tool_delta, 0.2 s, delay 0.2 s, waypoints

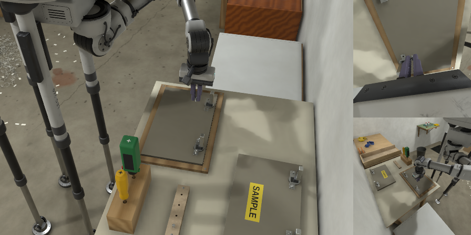R 67 913 1034, 0 100 0, -98 0 21, 8. Base. Camera 999, 0 70 71, 100 0 0

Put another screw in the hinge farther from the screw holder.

R433474515500500499492 B500500500
